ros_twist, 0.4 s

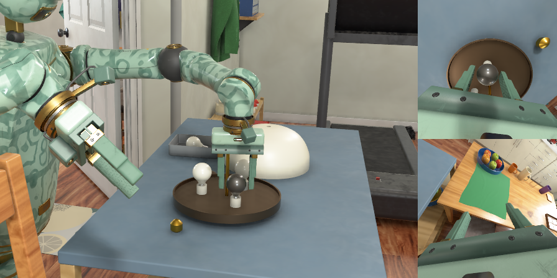R 510 -425 242, 78 -13 -62, 31 -77 56, 80. L 607 22 79, 1 -1 -100, -99 -15 -1, 54. Base. Camera 739 -1119 526, -16 94 -29, 98 17 2

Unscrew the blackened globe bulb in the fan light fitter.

right_twist: {linear: {x: 0.000, y: 0.000, z: 0.000}, angular: {x: 0.00, y: 0.00, z: 0.00}}
right_gripper: {position: 0.080}
left_twist: {linear: {x: -0.002, y: 0.000, z: 0.002}, angular: {x: 0.00, y: -0.01, z: -1.01}}
left_gripper: {position: 0.041}
cmd_vel: {linear: {x: 0.000, y: 0.000}, angular: {z: 0.000}}
